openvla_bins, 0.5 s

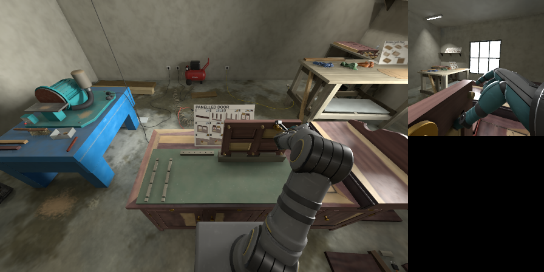R 485 -47 746, 30 -15 94, 91 -27 -33, 60, tips 14 -14 101, 13 80 105, 5 36 62. Base. Head 0 45. Camera 806, 0 -71 -71

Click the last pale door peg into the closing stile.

128 148 108 126 126 126 150 127 136 129 128 128 128 128 128 128 128 128 128 128 128
